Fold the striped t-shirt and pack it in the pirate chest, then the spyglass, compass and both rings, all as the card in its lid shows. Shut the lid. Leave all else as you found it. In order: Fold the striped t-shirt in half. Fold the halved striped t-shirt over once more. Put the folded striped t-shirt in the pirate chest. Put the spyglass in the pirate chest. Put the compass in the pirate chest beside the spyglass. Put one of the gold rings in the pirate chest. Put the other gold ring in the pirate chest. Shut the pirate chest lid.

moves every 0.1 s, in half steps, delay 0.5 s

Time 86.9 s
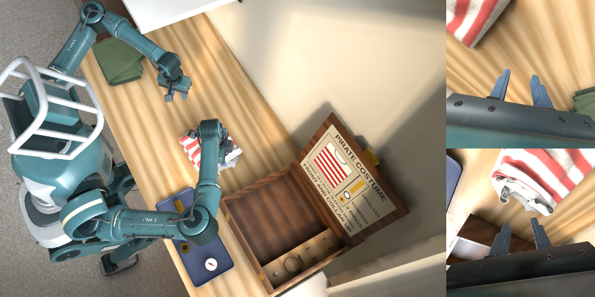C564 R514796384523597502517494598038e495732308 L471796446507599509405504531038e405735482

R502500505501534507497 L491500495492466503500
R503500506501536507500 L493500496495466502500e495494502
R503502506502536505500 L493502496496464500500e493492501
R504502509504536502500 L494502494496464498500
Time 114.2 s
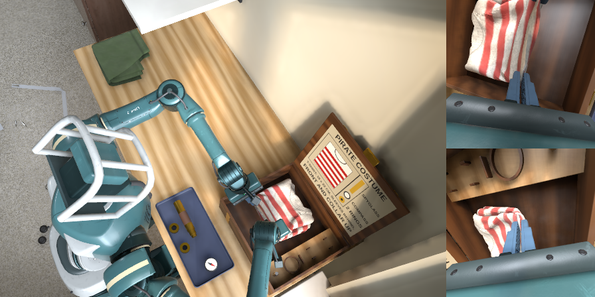C564 R556805319530594517418534455005e520743237 L541805347544589488418534455005e472744412

Re491460518
hold
hold
hold
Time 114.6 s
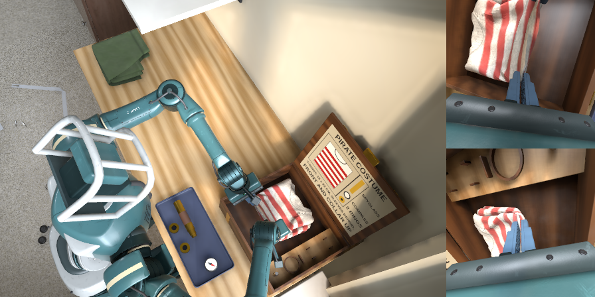C564 R556805319530594517418534455005e519734239 L541805347544589488418534455005e472743412

R496502498 L496502498
R493506496499500502500e501512494 L493506496499500502500
R489508492498500504500e503518490 L488508493498500504500
R487512491497502505500e504518488 L486510492497500505500
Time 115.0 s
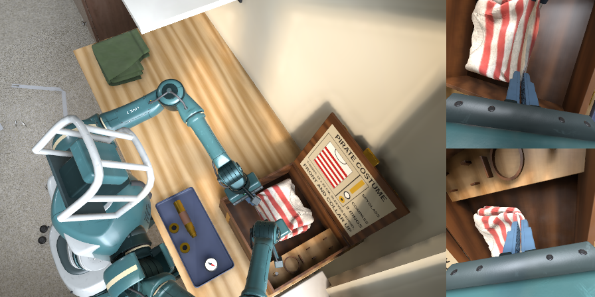C564 R556805319530594517418534455005e517727242 L541805347544589488418534455005e472742412

R484512492e502516492 L484512492497500505500
R482514491497500505500e501518489 L482514491499500506500
R482510491497500505500e501518489 L482512491499500506500
R485512490496500507500e502516492 L485510490497502505500
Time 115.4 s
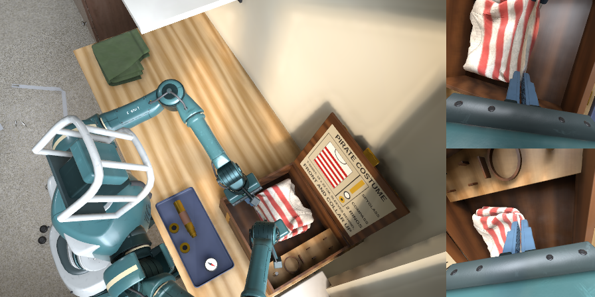C564 R555806318529594516417533455005e517728242 L540806346543589488417534455005e472743412

R485514490496500507500e502516492 L484512492496502507500
R485512490496500507500e502516492 L483512493496500507500
R487510491496500507500e502516492 L485510494496500507500
R490508493497500505500e501512494 L489508494497500505500
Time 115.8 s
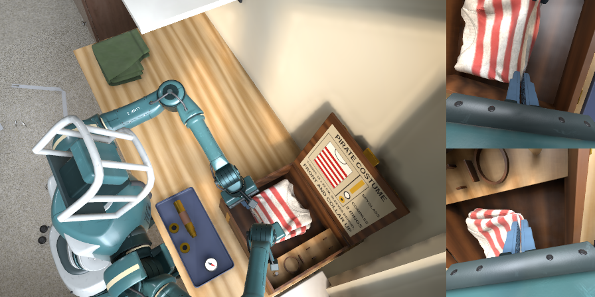C564 R552808316526596514416530454005e518731239 L536809344539591487416530454005e472744412

Re502508496 L495504497
hold
hold
hold
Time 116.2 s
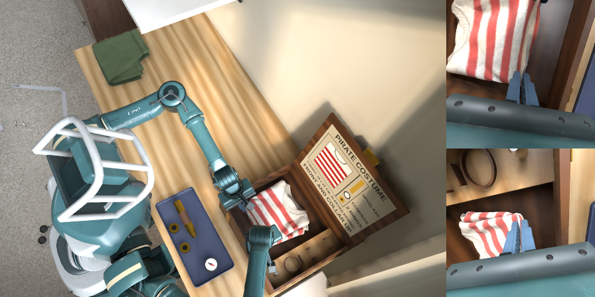C564 R548811314521597512415524454005e518735238 L533811343535592484415525454005e472745412

R498500499498500504510 L498500499499500502510
R496500498498500504506e503510499 L498500499498500504506
R496502498498500504500e504514497 L498502499497500505500
R495502497498500504505e503512499 L496502498497500505504
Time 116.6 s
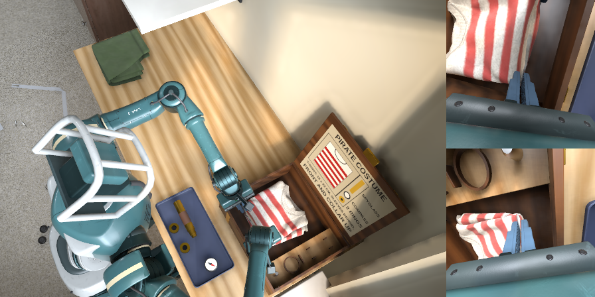C564 R548812313520597511414523454005e518737237 L532812342534593483415523453005e472746412

R496500498497500505500e503508499 L495500497498500504500
R496500498497500505506e503508499 L496500498498500504507
R496502498498500504500e503510499 L496502498497500505500
R496502498498500504500e503510499 L496502498
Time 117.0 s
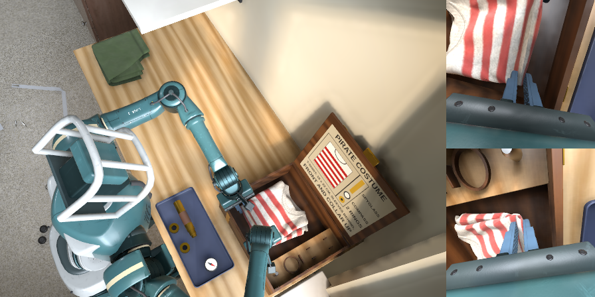C564 R547812313518598510414521453011e519738237 L532812342532593482414521453011e472746412

L498500499499500502500
hold
hold
R495502497497500505500 L495502497497500505500
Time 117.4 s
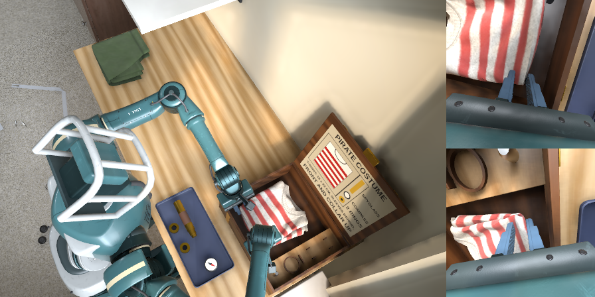C564 R546812312515599508413517453022e519740237 L531812341529594481414517453022e472747413

R489500494493500512500e506506506 L489502494493500512500
R488494493492500514500e507506508 L487494495492500516500
R490484497492500514500e507502508 L489484494492500514500
R494462499495500509500e502492505 L495464497
R498442499 L498444499498500504500
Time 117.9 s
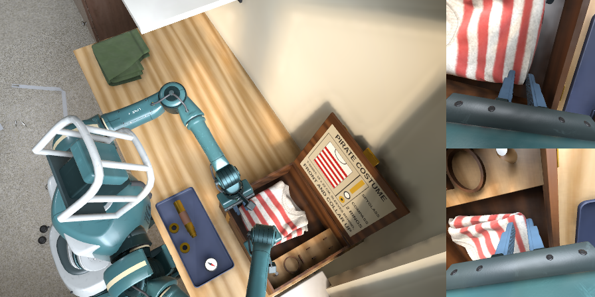C564 R546812312514599508413516453022e520741237 L530812341528594480413516453022e472748413

R498430499 L497432505
R500432500500500500503 L495434509500500500503
R503450499 L495448513502500501500
R503470499 L494460515504500502500
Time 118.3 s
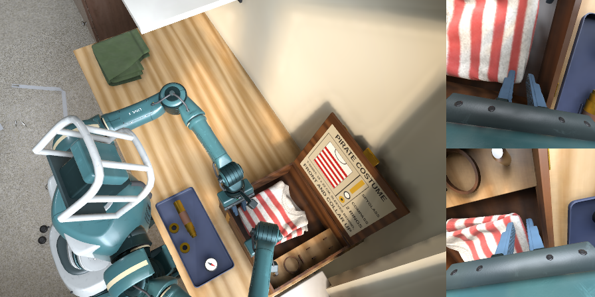C564 R544811311505600502412505452022e521742238 L528811340519595475412505452022e472749413

R500488500 L490470519507500504500
L485478524510500507500
R500500500 L480482528510500507500
L478484533510500507500
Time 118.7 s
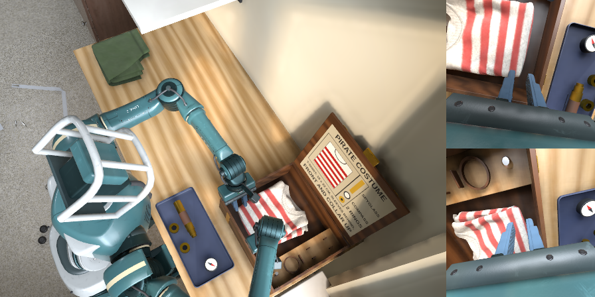C564 R544797311503600502412504452025e519738238 L527798341518595474412504452022e471743414

L471484537510500507503
L467486541511500508500
L462488546511500508500
L460490549511500506500
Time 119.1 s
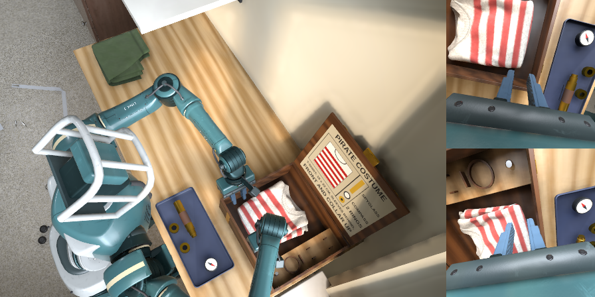C564 R544793311503600501412504452025e519737238 L525791345515597479412503452025e469739415

L456490553511498506500
L452492556511498508500
L449494561511500508500
L449496561510500507500
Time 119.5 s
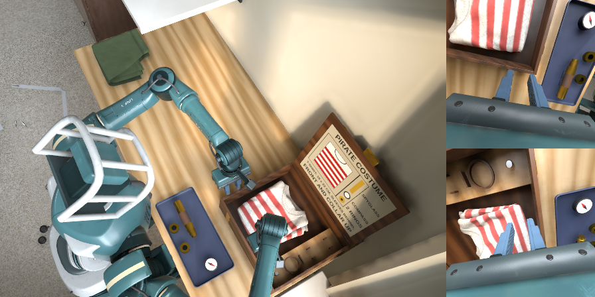C564 R544793311503600501412504452025e519737238 L519787353510599486412502452028e466736418

L456498553508500506500e462488534
L466500538506500506500e472490523
L481500519
L494500506
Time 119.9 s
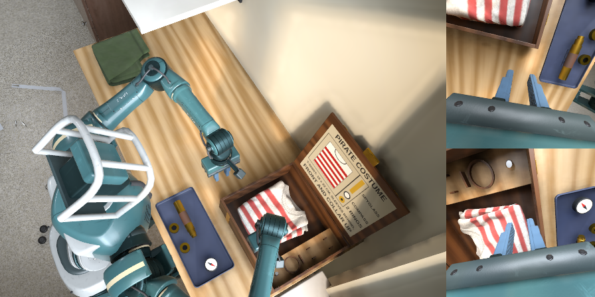C564 R544793311503600502412504452025e519737238 L510785364505600494412501452028e460733425

hold
L500500500
R502500501
R514500503
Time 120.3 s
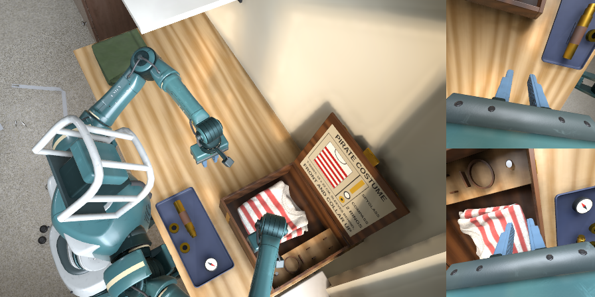C564 R544793311503600502412504452025e519737238 L500785375501600499412500452028e452731433

R528500506501500503506
R545502508
R558504510499500502509
R562506511
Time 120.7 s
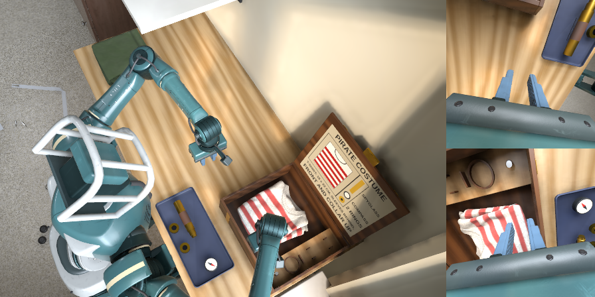C564 R544794311503600501412504452025e519737238 L499785376500600500412500452028e451731433

R560506511497500501504e518492539
R557508512499500502500e517492541
R554510513499500502500
R552518512
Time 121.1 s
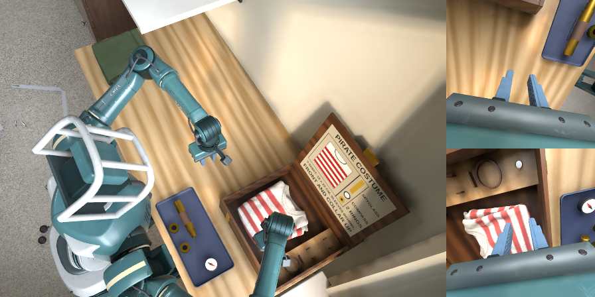C564 R549794312502600502412503452031e521737240 L499785376500600500412500452028e451731433

R548526512
R545536513
R544542512
R536540510
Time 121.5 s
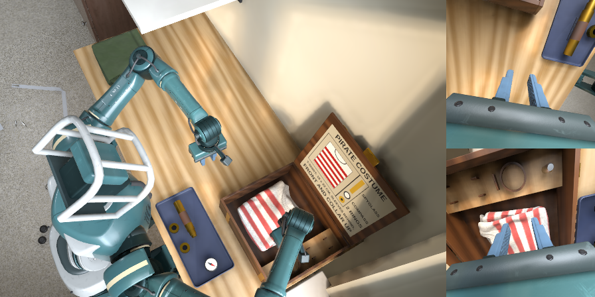C564 R562795315500600500412500452040e525736249 L499785376500600500412500452028e451731433

R523530508
R512516504
hold
hold
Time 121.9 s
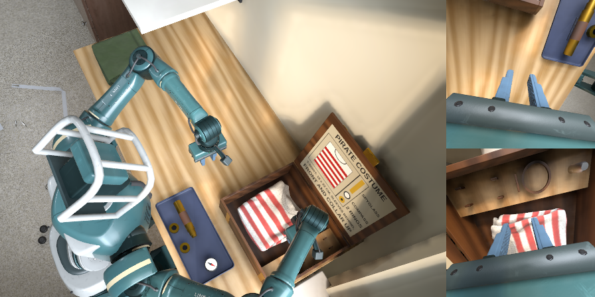C564 R573801318499600500412500452040e529738257 L499785376500600500412500452028e451731433

hold
R501504498
R502512496
R502520496
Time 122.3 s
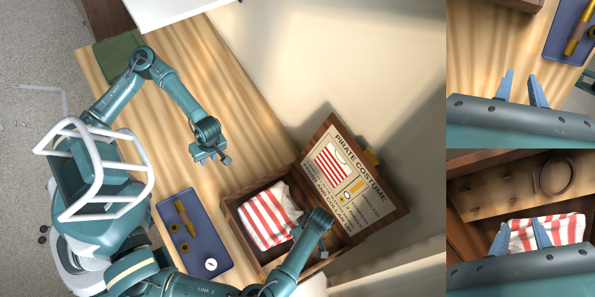C564 R578807319499600500412500452040e531741261 L499785376500600500412500452028e451731433

R502524496
R501526498
R501528498
R500528500
R500526500
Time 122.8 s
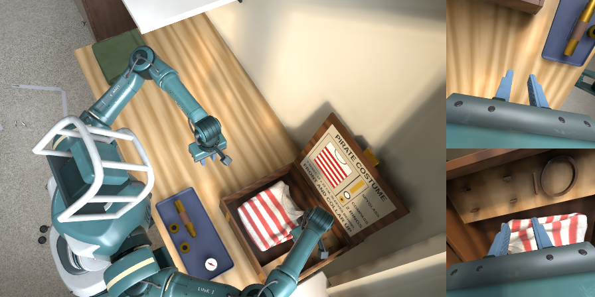C564 R578808319500600500412500452040e531742261 L499785376500600500412500452028e451731433

R500520500
R500516500
hold
hold
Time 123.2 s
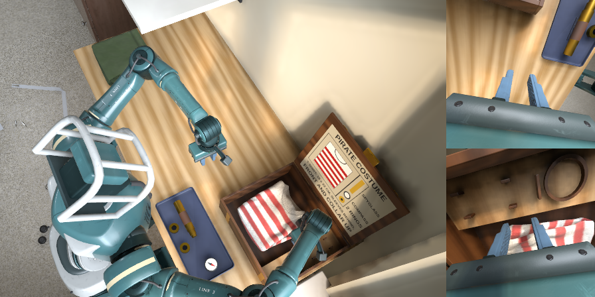C564 R579814319500600500412500452040e532744261 L499785376500600500412500452028e451731433

R500500500
hold
hold
hold
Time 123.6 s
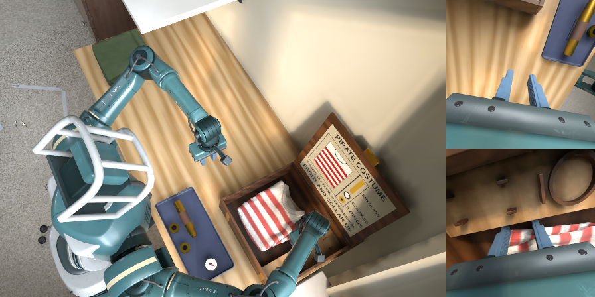C564 R578818319500600500412500452040e532746261 L499785376500600500412500452028e451731433

R499500502
R497500505
R494500511
R493502512
R492502514
R492500514
R492500514
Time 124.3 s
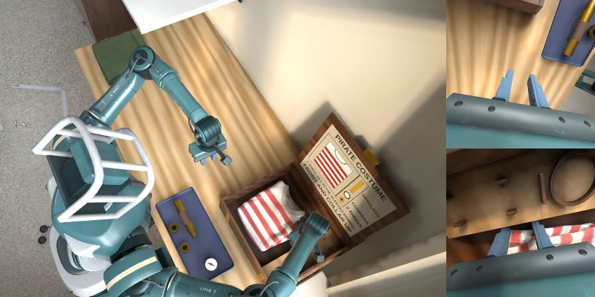C564 R578819319500600500412500452040e532746261 L499785376500600500412500452028e451731433

R493500512
R496502512
R498502508
R498500504
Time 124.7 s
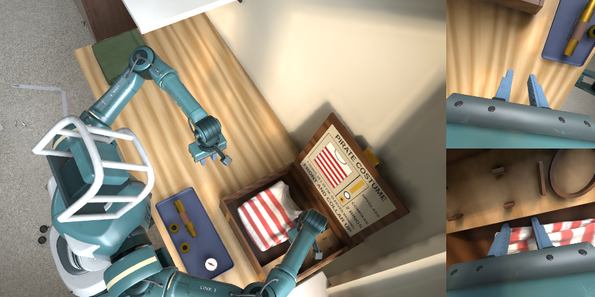C564 R577819321500600500412500452040e532746263 L499785376500600500412500452028e451731433

hold
hold
hold
R505492491
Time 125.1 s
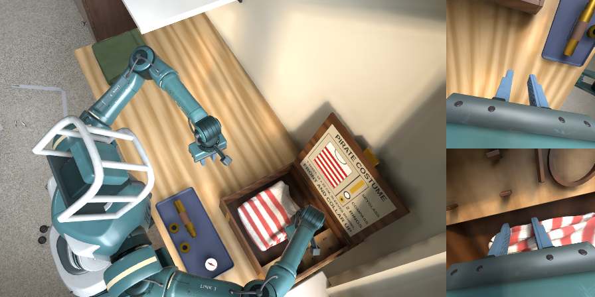C564 R576819324500600500412500452040e533746264 L499785376500600500412500452028e451731433

R508482484
R507466483
R500452487
R495446488e490472488
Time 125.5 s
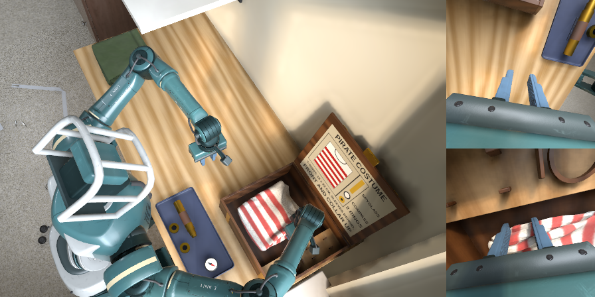C564 R575819324500600500412500452040e533746264 L499785376500600500412500452028e451731433

R492444489
R487448486
R479452484
R471454482
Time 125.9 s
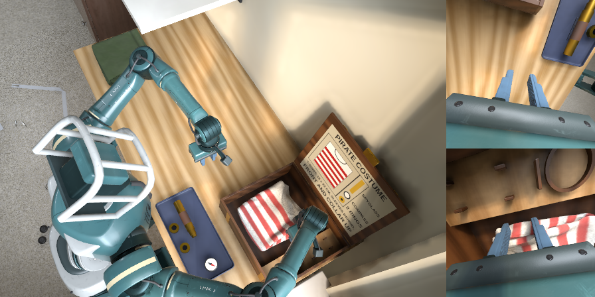C564 R577814321500600500412500452040e532745263 L499785376500600500412500452028e451731433

R465458481
R466468482
R473478488
R485488494
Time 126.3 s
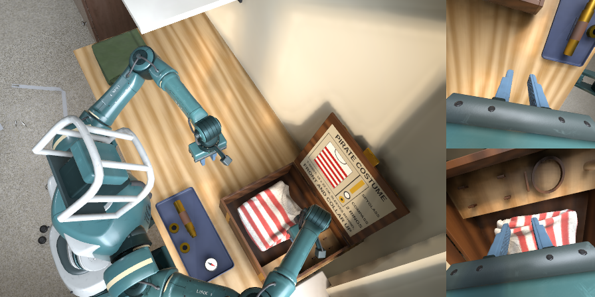C564 R575803319500600500412500452040e530739259 L499785376500600500412500452028e451731433

hold
hold
hold
hold
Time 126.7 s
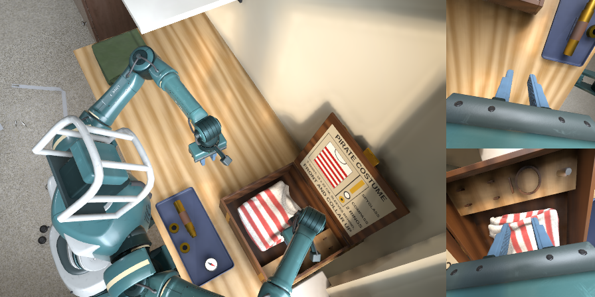C564 R568794315500600500412501452040e526736252 L499785376500600500412500452028e451731433

B500501500
B496504500
B490511500
B483519500
B478526500
B474530501
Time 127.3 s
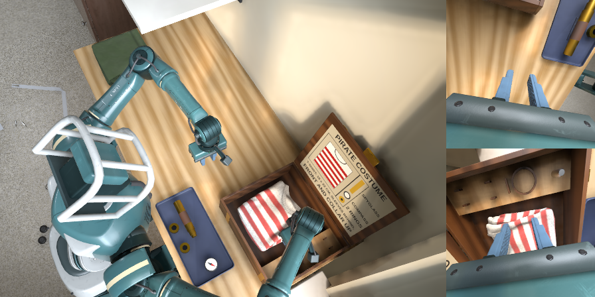C564 R567793314500600500412500452040e526736251 L499785376500600500412500452028e451731433

B472532501
B472532500
B474529500
B478525500
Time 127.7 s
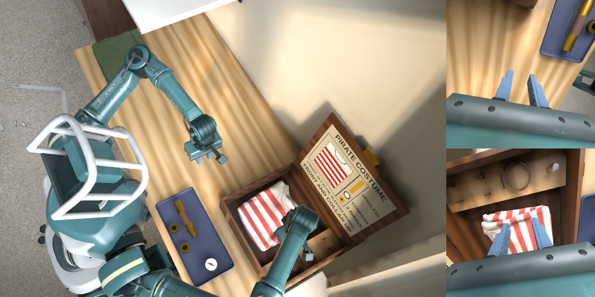C564 R562794316500600500412500452040e520736253 L494785377500600500412500452028e446731435

B483519500
B490512500
hold
hold
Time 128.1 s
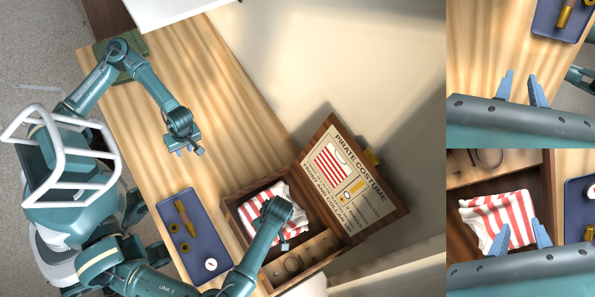C564 R545793323500600500412500452040e504736259 L477785384500600500412500452028e429731441

hold
hold
hold
hold
